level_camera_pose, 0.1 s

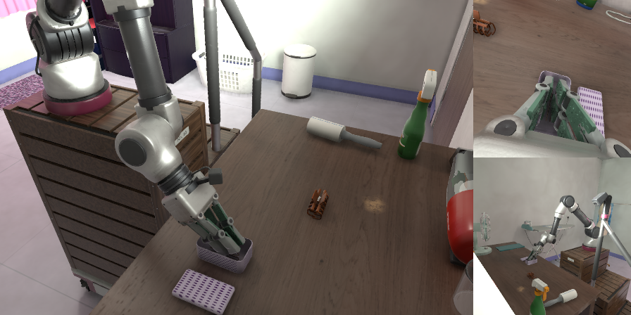R -19 540 468, 60 75 -29, -43 0 -90, 9. Camera 583, 0 59 81, 100 1 0
R495635367560575471457500410009

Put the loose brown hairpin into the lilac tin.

R495635367560575471457500410024
